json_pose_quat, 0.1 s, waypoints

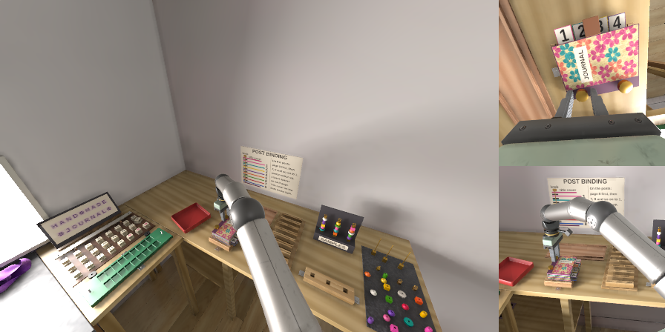R 715 180 78, 0 0 -100, -72 70 0, 32. Base. Camera 23 139 736, 88 -11 -46, -12 -99 0
{"arm": {"position": [0.715, 0.180, 0.078], "rotation": [0.000, 0.389, -0.921, 0.002], "gripper": 0.032}, "base": [0.000, 0.000, 0.000]}

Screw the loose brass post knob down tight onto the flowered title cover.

{"arm": {"position": [0.715, 0.180, 0.088], "rotation": [-0.001, 0.397, -0.918, -0.002]}, "base": [0.000, 0.000, 0.001]}
